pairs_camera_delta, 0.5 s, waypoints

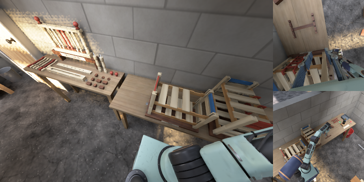R 819 222 412, 2 52 85, -28 82 -50, 53. Base. Camera 714, 0 -61 -80

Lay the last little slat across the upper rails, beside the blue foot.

position x=+15 y=+22 z=+18 rotation rx=+0.0 ry=+2.0 rz=+1.7 | base forward=+0 left=+0 turn_left=+0.0
